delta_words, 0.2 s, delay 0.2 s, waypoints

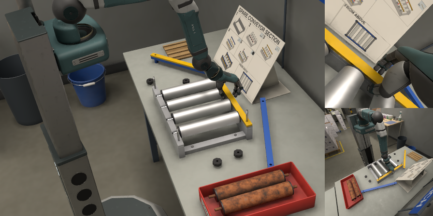R 149 1142 1551, 0 100 0, 97 0 25, 34, tips 15 22 124, 24 71 126, 7 71 125. Base. Camera 1220, -7 60 79, 99 12 0

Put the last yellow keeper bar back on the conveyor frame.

R up 30 away 10 tipaway 0 close 1t500500500i500500500m500501500 B500500500
